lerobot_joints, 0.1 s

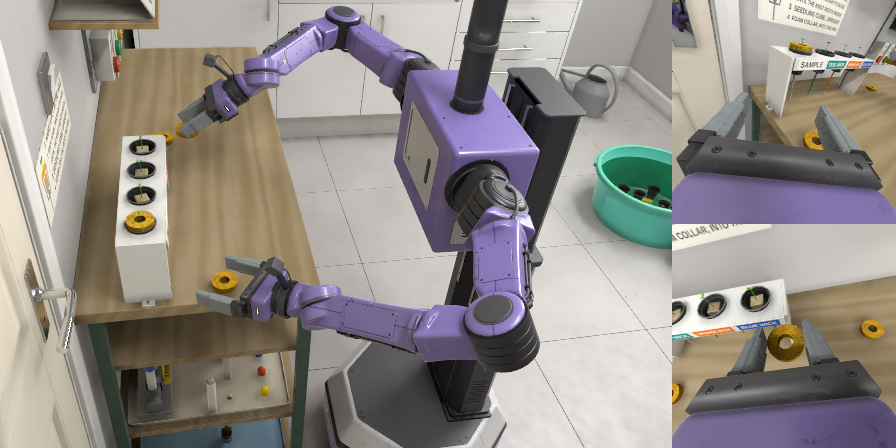R joints 105 66 79 120 29 67 47, 608 -241 181, 83 5 -56, 6 -100 0, 51. L joints 109 76 44 124 129 -29 -32, 555 202 108, 84 -53 -11, -53 -85 0, 94. Torso joints 675. Base. Camera 556 1084 961, -18 -76 -63, -98 17 8
{"right_j1.pos": 104.7, "right_j2.pos": 66.1, "right_j3.pos": 78.7, "right_j4.pos": 119.6, "right_j5.pos": 29.1, "right_j6.pos": 66.6, "right_j7.pos": 47.0, "right_grip.pos": 54, "left_j1.pos": 108.5, "left_j2.pos": 75.8, "left_j3.pos": 44.4, "left_j4.pos": 124.4, "left_j5.pos": 129.1, "left_j6.pos": -29.3, "left_j7.pos": -32.2, "left_grip.pos": 100, "t1.pos": 674.9, "forward.pos": 0.0, "left.pos": 0.0, "turn_left.pos": 0.0}

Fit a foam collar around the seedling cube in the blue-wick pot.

{"right_j1.pos": 107.1, "right_j2.pos": 59.9, "right_j3.pos": 80.9, "right_j4.pos": 117.5, "right_j5.pos": 31.5, "right_j6.pos": 71.1, "right_j7.pos": 45.9, "right_grip.pos": 54, "left_j1.pos": 108.7, "left_j2.pos": 75.9, "left_j3.pos": 44.4, "left_j4.pos": 124.5, "left_j5.pos": 129.3, "left_j6.pos": -29.1, "left_j7.pos": -32.4, "left_grip.pos": 100, "t1.pos": 674.1, "forward.pos": -0.2, "left.pos": 0.0, "turn_left.pos": 0.0}
